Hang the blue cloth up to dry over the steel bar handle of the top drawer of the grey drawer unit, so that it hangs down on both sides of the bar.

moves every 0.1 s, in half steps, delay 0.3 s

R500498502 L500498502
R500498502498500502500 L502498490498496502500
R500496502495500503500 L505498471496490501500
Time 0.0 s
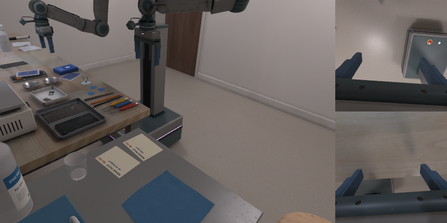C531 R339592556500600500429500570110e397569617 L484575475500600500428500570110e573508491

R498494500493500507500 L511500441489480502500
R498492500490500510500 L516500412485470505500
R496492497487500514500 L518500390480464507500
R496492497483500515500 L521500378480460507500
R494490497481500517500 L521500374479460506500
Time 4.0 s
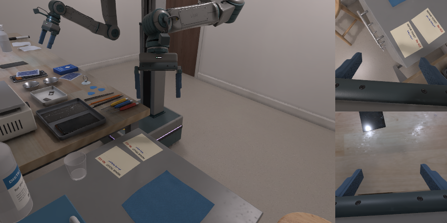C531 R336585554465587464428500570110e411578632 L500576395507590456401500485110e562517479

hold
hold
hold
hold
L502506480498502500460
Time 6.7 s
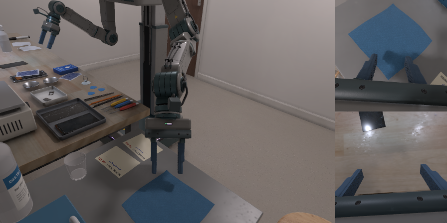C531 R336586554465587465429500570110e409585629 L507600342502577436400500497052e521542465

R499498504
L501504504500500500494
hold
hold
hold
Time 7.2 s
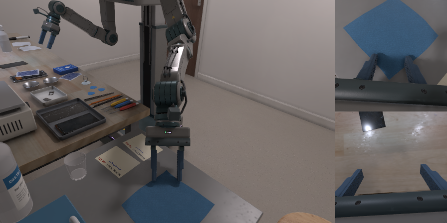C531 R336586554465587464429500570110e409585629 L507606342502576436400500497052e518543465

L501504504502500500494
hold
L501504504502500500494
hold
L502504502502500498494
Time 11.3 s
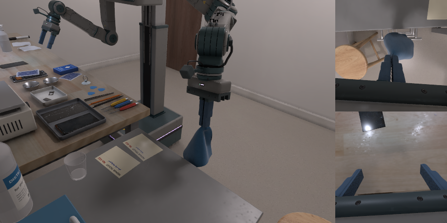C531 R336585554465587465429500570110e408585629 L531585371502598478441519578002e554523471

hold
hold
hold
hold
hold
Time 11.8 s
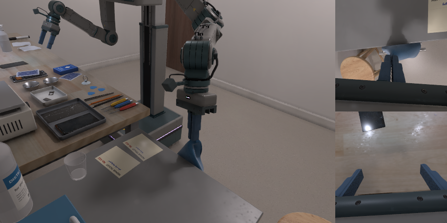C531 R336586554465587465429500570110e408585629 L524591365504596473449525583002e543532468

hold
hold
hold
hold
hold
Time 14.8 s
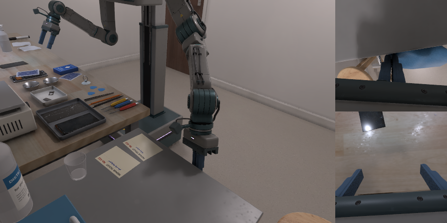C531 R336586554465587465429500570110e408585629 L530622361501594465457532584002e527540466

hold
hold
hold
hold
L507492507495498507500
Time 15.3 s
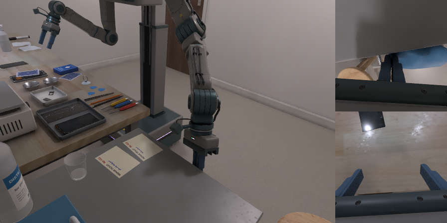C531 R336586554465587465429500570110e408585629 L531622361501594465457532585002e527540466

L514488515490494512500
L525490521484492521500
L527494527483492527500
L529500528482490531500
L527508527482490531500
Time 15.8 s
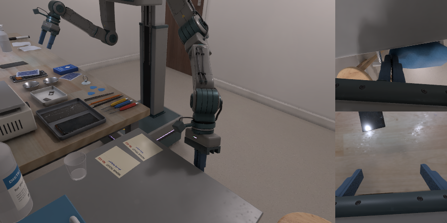C531 R336586554465587465428500570110e408585629 L532621362498593462454533583002e530540468

L524516525482490533500
L523524520482490533500
L517530515482490533500
L515534509482490533500
L509532504484492530500
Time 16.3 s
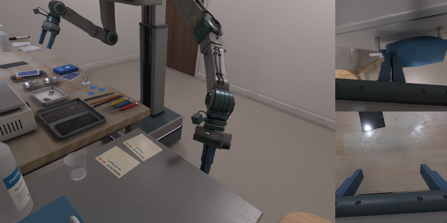C531 R336586554465587464429500570110e408585629 L537623367482585451442531575002e545541477

L504526499487494524500
L500514498491496515500
hold
hold
hold
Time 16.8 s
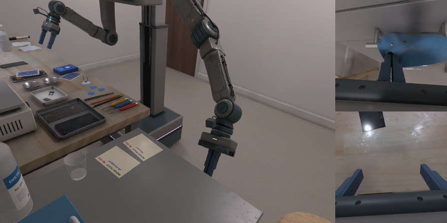C531 R336586554465587465428500570110e408585629 L540630368469574441432526569002e543544478

hold
hold
hold
hold
hold
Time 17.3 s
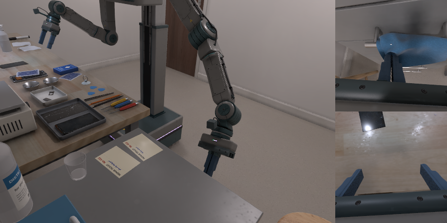C531 R336586554465587464428500570110e408585629 L540631367468573440431526568002e541545477

hold
L498494502500500500540
L498494502500500500540
L500494502500500500540
L500496502500500500540
L499496504500500500540
L499496504500500500531
hold
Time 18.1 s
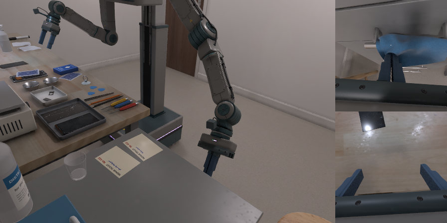C531 R336586554465587465429500570110e408585629 L539631367468573440431526568002e541545477

hold
L506494509500500500515
L519494520
L531490532500500500523
L537486541
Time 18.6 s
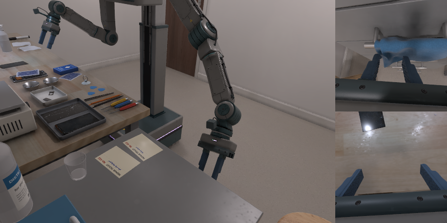C531 R336586554465587465429500570110e408585629 L539631367468573440431526568042e541545477

L539480554506498501518
L539472566516498503500
L536466572524496502511
L530466569524498502500
L518472554520498502500
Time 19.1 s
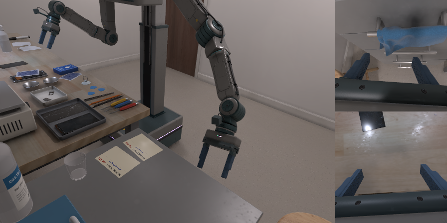C531 R336586554465587464428500570110e408585629 L545630373468574440431525568089e551543483

L510482532
hold
L501494506
hold
hold
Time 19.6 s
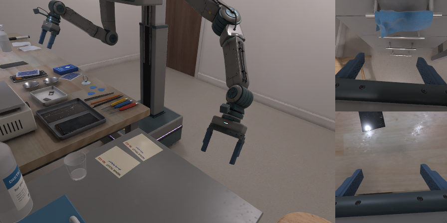C531 R336586554465587464429500570110e408585629 L550624385468581450429515569100e566531489

hold
hold
hold
hold
hold
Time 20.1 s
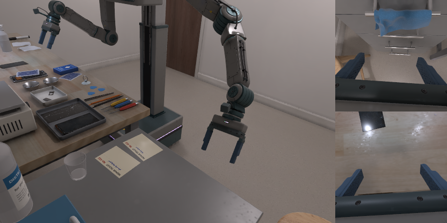C531 R336586554465587464428500570110e408585629 L551624385468581451429514569100e566531489

hold
hold
hold
hold
hold
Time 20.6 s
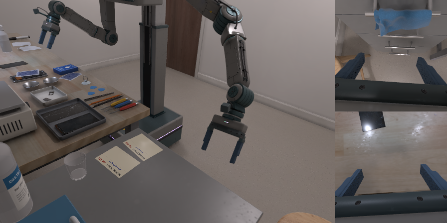C531 R336586554465587465428500570110e408585629 L551624385468581451429514569100e566531489

done
